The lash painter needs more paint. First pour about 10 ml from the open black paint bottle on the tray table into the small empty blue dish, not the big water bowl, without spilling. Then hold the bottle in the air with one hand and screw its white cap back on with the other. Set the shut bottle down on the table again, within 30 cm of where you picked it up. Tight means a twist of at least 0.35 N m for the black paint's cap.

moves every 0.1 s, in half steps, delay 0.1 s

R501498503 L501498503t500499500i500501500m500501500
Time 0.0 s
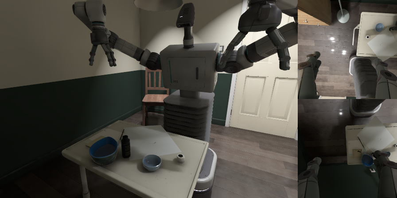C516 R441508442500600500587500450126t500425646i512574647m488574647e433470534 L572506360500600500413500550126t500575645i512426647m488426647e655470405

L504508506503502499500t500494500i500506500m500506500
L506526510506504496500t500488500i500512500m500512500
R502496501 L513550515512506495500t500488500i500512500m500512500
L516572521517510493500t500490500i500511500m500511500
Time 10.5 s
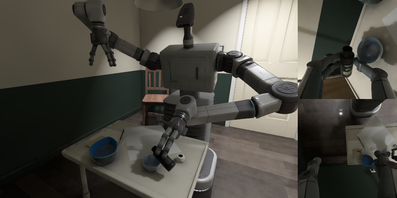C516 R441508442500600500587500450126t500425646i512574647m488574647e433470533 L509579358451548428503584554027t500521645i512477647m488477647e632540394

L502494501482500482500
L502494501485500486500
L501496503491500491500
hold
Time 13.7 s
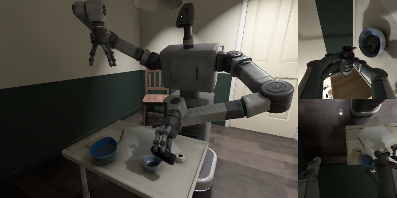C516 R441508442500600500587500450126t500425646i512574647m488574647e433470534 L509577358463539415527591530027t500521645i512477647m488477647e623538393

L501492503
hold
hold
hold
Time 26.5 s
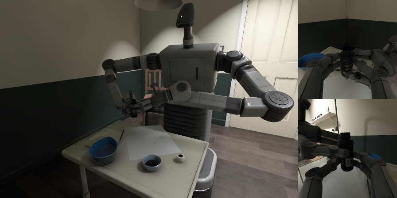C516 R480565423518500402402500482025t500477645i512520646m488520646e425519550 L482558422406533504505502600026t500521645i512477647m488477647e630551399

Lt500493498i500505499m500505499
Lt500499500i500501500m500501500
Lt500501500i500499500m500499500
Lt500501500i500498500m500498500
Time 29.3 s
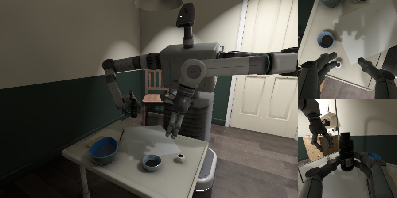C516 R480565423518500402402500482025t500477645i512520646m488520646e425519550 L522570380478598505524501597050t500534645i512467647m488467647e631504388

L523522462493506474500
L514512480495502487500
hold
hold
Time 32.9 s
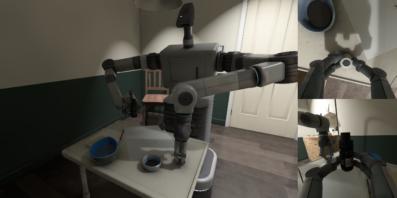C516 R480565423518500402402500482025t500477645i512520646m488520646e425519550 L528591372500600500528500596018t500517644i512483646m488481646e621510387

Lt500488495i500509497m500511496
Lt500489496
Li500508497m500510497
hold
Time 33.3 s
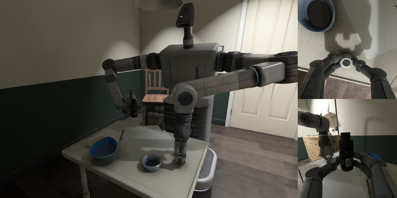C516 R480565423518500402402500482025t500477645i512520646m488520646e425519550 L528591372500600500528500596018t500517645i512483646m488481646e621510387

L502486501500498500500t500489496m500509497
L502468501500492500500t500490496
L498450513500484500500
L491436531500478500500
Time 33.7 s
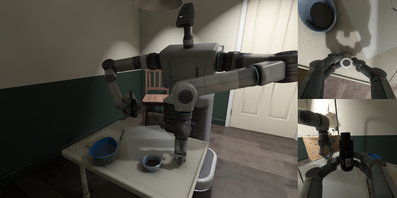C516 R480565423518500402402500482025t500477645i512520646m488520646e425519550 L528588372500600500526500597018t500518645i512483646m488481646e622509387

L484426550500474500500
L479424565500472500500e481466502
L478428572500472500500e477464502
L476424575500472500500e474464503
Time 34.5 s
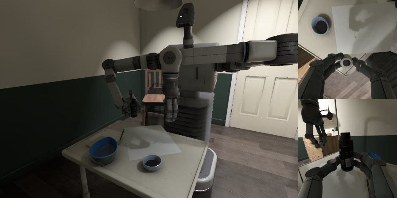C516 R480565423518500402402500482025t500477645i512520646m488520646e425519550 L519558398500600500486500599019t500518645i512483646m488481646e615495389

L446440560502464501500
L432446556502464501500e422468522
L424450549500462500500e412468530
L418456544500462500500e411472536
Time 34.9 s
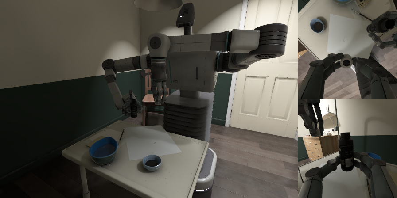C516 R480565423518500402402500482025t500477645i512520646m488520646e425519550 L506545411500600500460500592019t500518645i512483646m488481646e601487392

L420460540502464501500
L426466537502466501500
L439470528499472502500
L459478520499482502500
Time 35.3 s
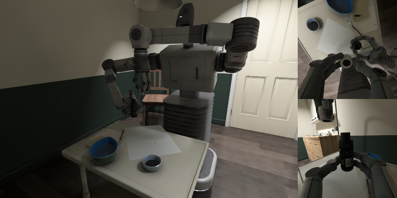C516 R480565423518500402402500482025t500477645i512520646m488520646e425519550 L488537420500600501437500577019t500518645i512483646m488481646e583482401

L479486512499490502500
L493492505
hold
hold
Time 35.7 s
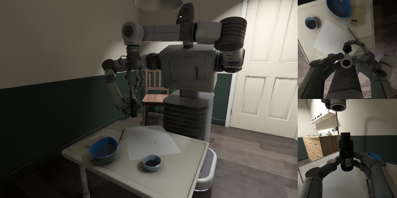C516 R480565423518500402402500482025t500477645i512520646m488520646e425519550 L482534423500600500430500571019t500518645i512483646m488481646e577481405

hold
hold
hold
hold
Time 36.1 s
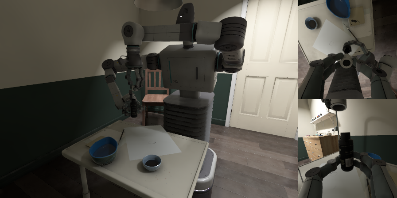C516 R480565423518500402402500482025t500477645i512520646m488520646e425519550 L482534423500600500430500571019t500518645i512483646m488481646e577481405

hold
hold
hold
L504496500
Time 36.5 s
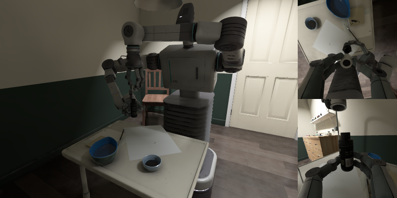C516 R480565423518500402402500482025t500477645i512520646m488520646e425519550 L482534423500600500430500571019t500518645i512483646m488481646e577481405

hold
hold
hold
L504504497506498505500
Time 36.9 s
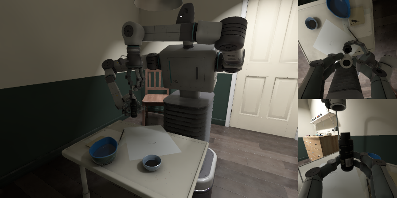C516 R480565423518500402402500482025t500477645i512520646m488520646e425519550 L482534423500600500430500571019t500518645i512483646m488481646e577481405

L505512494513498513500
L507516490519500521500
L505518489522500522500
L504520488524500523500e545540469
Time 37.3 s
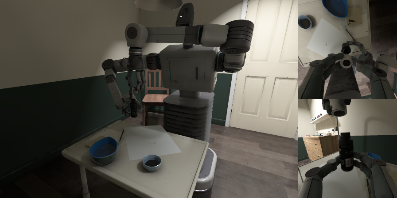C516 R480565423518500402402500482025t500477645i512520646m488520646e425519550 L482536422491599509430487570019t500518645i512483646m488481646e583485400

L503520490524500523500
L504516491521500521500
L505514494516500517500
L504512497509500509500
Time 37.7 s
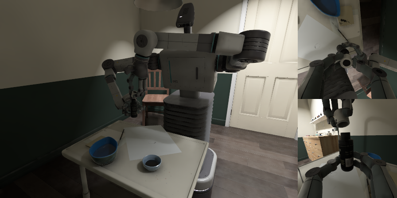C516 R480565423518500402402500482025t500477645i512520646m488520646e425519550 L482541420475593525434464566019t500518645i512483646m488481646e593493393

L502512501
L500508504
L500504504
L500500504
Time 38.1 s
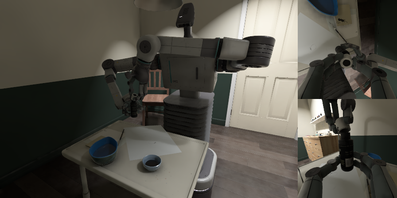C516 R480565423518500402402500482025t500477645i512520646m488520646e425519550 L482544420471591529436459565019t500518645i512483646m488481646e595497392

L498498504
L497498505496500498500
L499498506494500495500
L497498505487500487500
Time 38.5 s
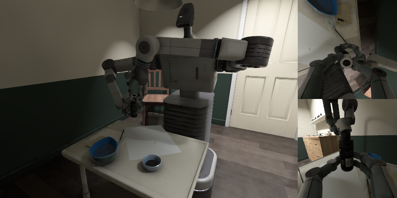C516 R480565423518500402402500482025t500477645i512520646m488520646e425519550 L481545421472592528435460565018t500518645i512483646m488481646e594497393

L496498507479500479500
L496498509474500476500
L496500509472500475500
L497500505476500477500
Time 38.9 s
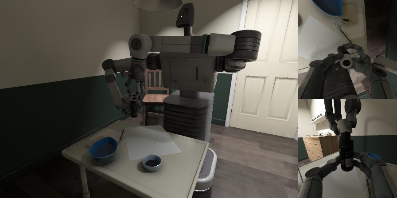C516 R480565423518500402402500482025t500477645i512520646m488520646e425519550 L480545422485598515431479569019t500518645i512483646m488481646e584491397

L500498504478500480500
L501498503487500489500
hold
L504498500500500500500
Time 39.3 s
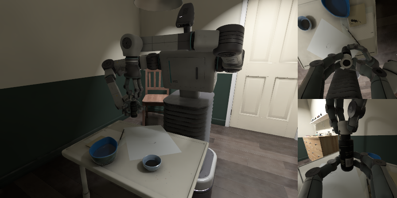C516 R480565423518500402402500482025t500477645i512520646m488520646e425519550 L479545422499600500429499571019t500518645i512483646m488481646e576487404

L504496502
hold
L502500501
L504506500
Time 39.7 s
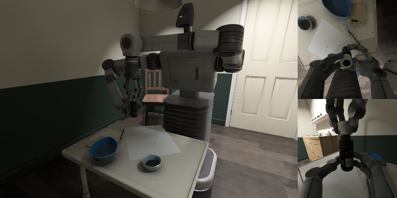C516 R480565423518500402402500482025t500477645i512520646m488520646e425519550 L480545422499600500429499571019t500518645i512483646m488481646e575486404

L505508498
L505506498
L504504500
L504504502
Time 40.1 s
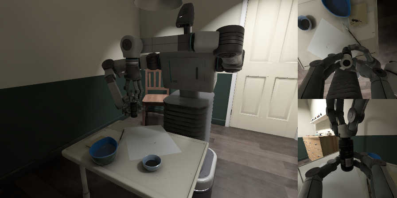C516 R480565423518500402402500482025t500477645i512520646m488520646e425519550 L480547422499600500430499571018t500518645i512483646m488481646e576487403

Lt500488496i500508497m500510497
L503500499500504500500i500509497
L504500500500522500500t500487495
Rt500528487i500477490 L504502502500544500500
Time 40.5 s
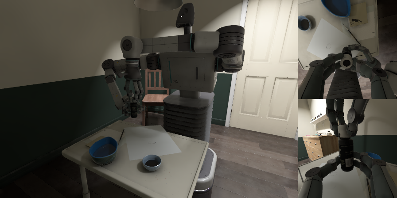C516 R480565423518501402402500482025t500477645i512520646m488520646e425519550 L480547422499600500430499572018t500518645i512484645m488482646e576488403

L505502503500566500500
L505502503498582499500
L506502501498590499500
L506502501500594500500
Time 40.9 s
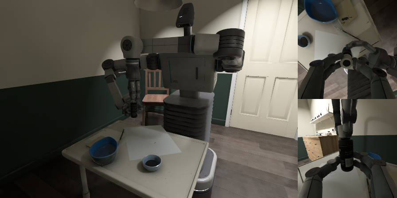C516 R480565423518501402402500482025t500477645i512519646m488519646e425519550 L480547422500600500469500595018t500518645i512483645m488482646e576490402

L506502501500592500500
L506502501500592500500
L507502499500592500500
L507502499500592500500
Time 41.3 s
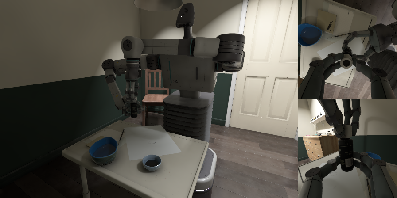C516 R480565423518501402402500482025t500477645i512519646m488519646e425519550 L481548422499600500536500593018t500518645i512483645m488482646e576494402

L505502498500592500500
L505500498500592500500
L505502498500594500500
L505502498498592499500
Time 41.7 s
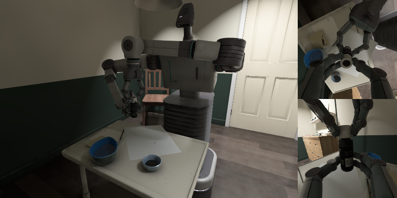C516 R480565423518501402402500482025t500477645i512519646m488519646e425519550 L481548422499600500587500549018t500518645i512483645m488482646e576497401

L505502498497592501500
L504500500500590500500
L504500497500592500500
L504502497500590500500
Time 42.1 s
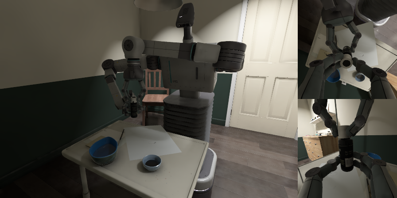C516 R480565423518501402402500482025t500477645i512519646m488519646e425519550 L481548421499600500598501482018t500518645i512483645m488482646e576500400

L504502497498592499500
L501502498498594499500
L501502498500590500500
L501500498500590500500
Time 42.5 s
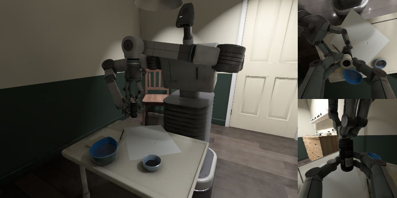C516 R480565423518501402402500482025t500477645i512519646m488519646e425519550 L481548421499600500565501424018t500518645i512483645m488482646e576502401

L501500498498592499500
L503502499497592501500
L501502498499590502500
L501502498500592500500
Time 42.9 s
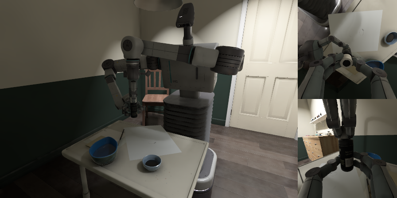C516 R480565423518501402402500482025t500477645i512519646m488519646e425519550 L481548421499600500503500400018t500518645i512483645m488482646e575504401

L500500500498594499500
L500500500498590499500
L501502503500592500500
L501502503499592502500
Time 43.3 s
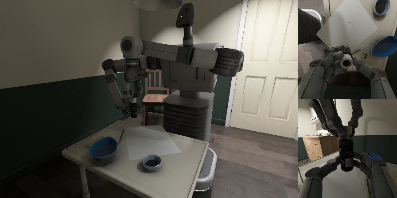C516 R480565423518501402402500482025t500477645i512520646m488519646e425519550 L480548420500600500440500420018t500518645i512483645m488482646e574506401

L501502503499590502500
L501500503498594499500
L501500503498594499500
L503502504499590502500
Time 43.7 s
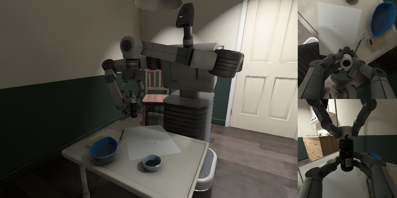C516 R480565423518501402402500482025t500477645i512519646m488519646e425519550 L480548421500600500403500477018t500518645i512483645m488482646e573507402

L504502502499558502500
L503502499500526500500
L502500501500506500500
hold
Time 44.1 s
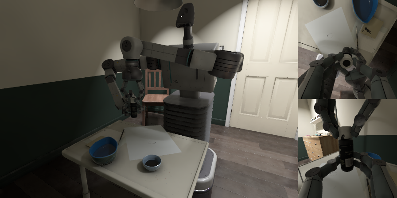C516 R480565423518501402402500482025t500477645i512519646m488519646e425519550 L480548421500600500402500521018t500518645i512483645m488482646e573507402

L502496501
hold
hold
L504500500
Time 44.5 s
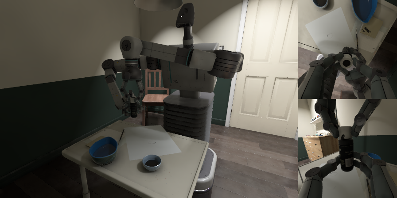C516 R480565423518500402402500482025t500477645i512519646m488519646e425519550 L480548421500600500402500521018t500518645i512483645m488482646e573507402

L504496502
L502496501
hold
hold
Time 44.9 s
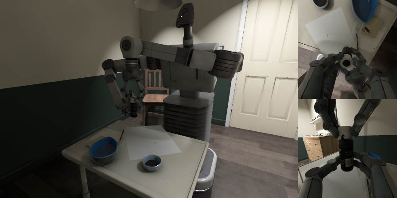C516 R480565423518500402402500482025t500477645i512519646m488519646e425519550 L480548421500600500402500521018t500518645i512483646m488482646e573507402

hold
Lt500493498i500505499m500506499
Lt500499500i500501500m500501500
Lt500501500i500499500m500499500
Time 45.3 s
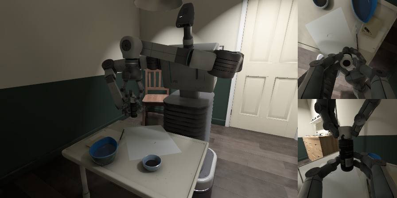C516 R480565423518500402402500482025t500477645i512519646m488519646e425519550 L480548421500600500402500521018t500518645i512483646m488481646e573507402

Lt500501500i500499500m500499500
Lt500502500i500498500m500498500
Lt500503500i500498500m500498500
Lt500505500i500495500m500495500
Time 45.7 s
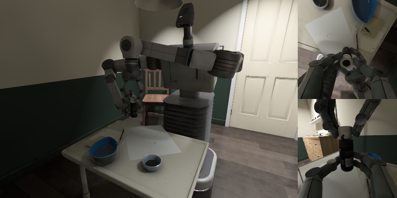C516 R480565423518500402402500482025t500477645i512519646m488519646e425519550 L480548421500600500402500521022t500520645i512481646m488479647e573507402

Lt500505500i500495500m500495500
hold
Lm500499500
L504498500500480500500
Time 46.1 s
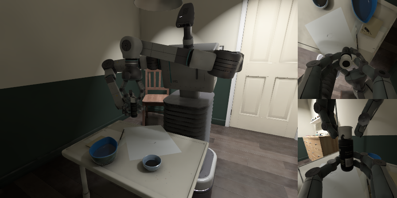C516 R480565423518500402402500482025t500477645i512519646m488519646e425519550 L480548421500600500402500521033t500525645i512476646m488474647e573507402

L504500500500438500500m500501500
L505500498500408500500
L505498498500394500500e497500501
L505496498500392500500
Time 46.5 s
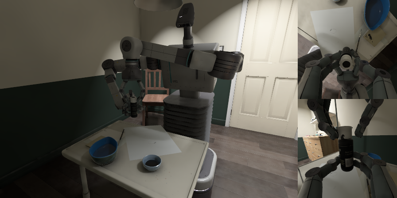C516 R480565423518500402402500482025t500477645i512519646m488519646e425519550 L480548421500600500402500481033t500526645i512476646m488475647e573508402

L504494500500394500500
L504494500500394500500
L504494500500394500500e499488502
L504494500500392500500e503466499
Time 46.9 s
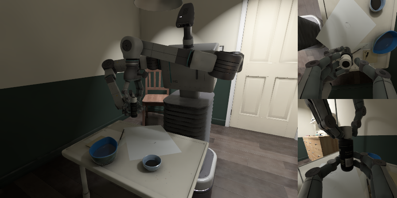C516 R480565423518500402402500482025t500477645i512519646m488519646e425519550 L480548420500600500445500417033t500526645i512476646m488475647e574509402

L506494501498394499500
L505498503500394500500e497492501
L504498502500394500500
L504496502500396500500
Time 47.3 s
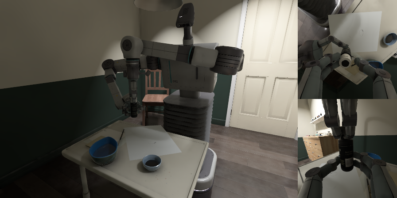C516 R480565423518500402402500482025t500477645i512519646m488519646e425519550 L481548421500600500523500403033t500526645i512476646m488475647e574504401

L505498503500394500500e497500501
L505496503500394500500
L504496502500394500500
L501496503500394500500e496498503
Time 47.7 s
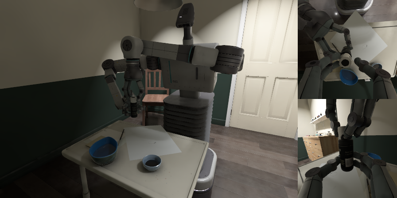C516 R480565423518500402402500482025t500477645i512519646m488519646e425519550 L481548421501600500585499448033t500526645i512476646m488475647e575503401

L501498503500394500500
L502496501500412500500
L504498502500454500500
hold
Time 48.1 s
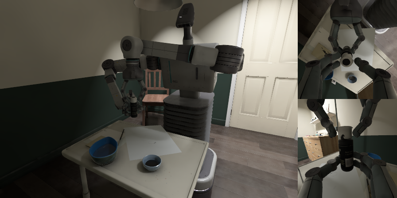C516 R480565423518500402402500482025t500477645i512519646m488519646e425519550 L481548421501600501598499519033t500526645i512476646m488475647e575503401

hold
hold
hold
L502496501t500496500i500504500m500505500
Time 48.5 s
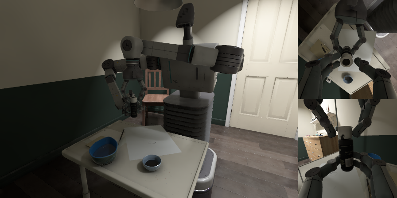C516 R480565423518500402402500482025t500477645i512519646m488519646e425519550 L481548421501600501597499525033t500526645i512476646m488475647e575503401

L502496505t500490500i500510500m500511500
L501496507t500497500i500502500m500502500
Lt500489496i500509497m500509497
Lt500479491i500516494m500516494
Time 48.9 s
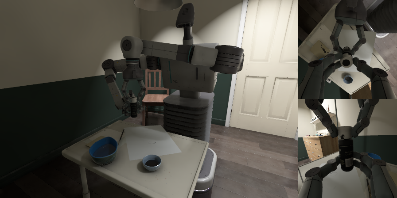C516 R480565423518500402402500482025t500477645i512519646m488519646e425519550 L481548422501600501597499525022t500520645i512481647m488481647e574503401

L502498501t500473486i500522491m500522491
L502500501499518502500i500520492
L504500500499554502500t500474487i500520492
L504500500500580500500
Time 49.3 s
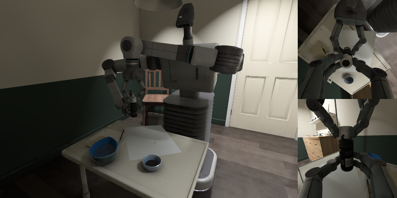C516 R480565423518500402402500482025t500477645i512519646m488519646e425519550 L481548422501600500598499519017t500517644i512483645m488483646e574503401

L503502499502588501500
L503504499502592501500
L503504499500592500500
L503500499500590500500
